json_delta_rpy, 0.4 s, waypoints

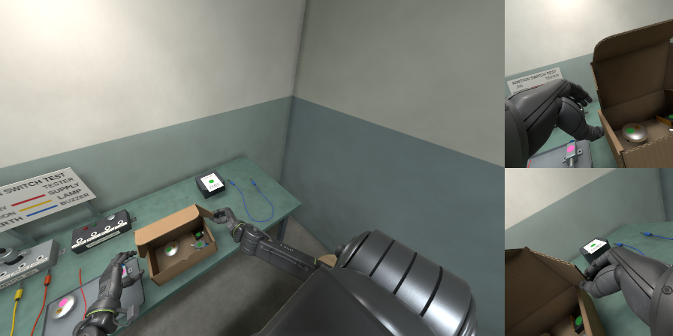R 521 -165 934, 68 66 -33, 70 -71 1, 0, tips 14 33 103, 18 44 105, 3 45 106, -10 45 101, -23 40 91. L 509 101 940, 52 -51 -68, -81 -4 -58, 48, tips 12 -9 104, 18 -70 105, 4 -70 105, -11 -70 102, -23 -71 92. Base. Camera 119 -52 1503, 61 -47 -64, -61 -79 0

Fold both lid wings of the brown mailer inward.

{"right": {"position": {"x": 0.2, "y": 1.4, "z": -3.9}, "rotation": {"roll": 0.0, "pitch": 0.4, "yaw": 0.3}, "thumb": {"thumb_x": -2.3, "thumb_y": 13.5, "thumb_z": -5.5}, "index": {"index_x": -0.9, "index_y": -9.8, "index_z": -4.2}, "middle": {"middle_x": 0.5, "middle_y": -7.0, "middle_z": -3.4}, "ring": {"ring_x": 0.0, "ring_y": -0.1, "ring_z": 0.0}, "little": {"little_x": 0.1, "little_y": 0.9, "little_z": 0.0}}, "left": {"position": {"x": 1.9, "y": -18.3, "z": -11.9}, "thumb": {"thumb_x": -0.4, "thumb_y": 0.0, "thumb_z": 0.0}, "index": {"index_x": -0.1, "index_y": 0.4, "index_z": -0.2}, "middle": {"middle_x": -0.2, "middle_y": 0.4, "middle_z": -0.7}, "ring": {"ring_x": 0.0, "ring_y": -0.2, "ring_z": 0.0}, "little": {"little_x": 0.1, "little_y": 0.9, "little_z": -0.7}}, "base": {"forward": 0.1, "left": -0.1, "turn_left": 0.0}}
